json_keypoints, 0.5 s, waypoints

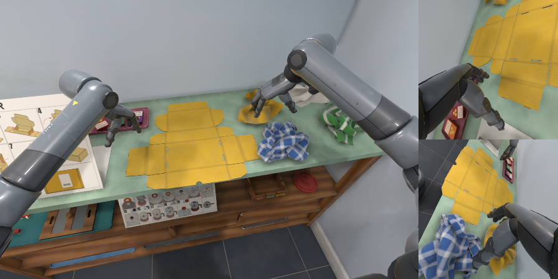R 601 -326 975, 7 -32 -94, 40 88 -26, 96, tips 17 -13 122, 29 106 123, 6 107 125, -18 107 121. L 639 183 915, -14 25 -96, -74 61 27, 96, tips 17 13 122, 29 -106 123, 6 -107 125, -18 -107 121. Base. Camera 129 -15 1395, 67 -13 -73, -19 -98 0
{"right": {"points": [592.0, -287.6, 1087.9, 577.5, -376.6, 989.9, 624.2, -275.0, 959.2], "thumb": [16.9, -12.8, 121.9], "index": [29.1, 106.0, 123.5], "middle": [5.6, 107.0, 124.6], "ring": [-18.0, 106.8, 121.1]}, "left": {"points": [656.0, 153.7, 1029.6, 596.2, 219.0, 929.9, 682.5, 147.8, 899.1], "thumb": [16.9, 12.7, 121.9], "index": [29.1, -106.0, 123.5], "middle": [5.6, -107.0, 124.6], "ring": [-18.0, -107.0, 121.0]}, "base": [0.0, 0.0, 0.000]}

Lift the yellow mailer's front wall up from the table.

{"right": {"points": [647.9, -234.7, 1025.3, 666.4, -333.4, 937.7, 672.9, -225.9, 894.7], "thumb": [16.8, -12.7, 121.9], "index": [29.1, 105.9, 123.5]}, "left": {"points": [656.1, 153.8, 1029.4, 596.2, 218.9, 929.7, 682.5, 147.7, 898.9], "thumb": [16.8, 12.6, 122.0], "middle": [5.6, -106.9, 124.6]}, "base": [0.0, 0.0, 0.001]}
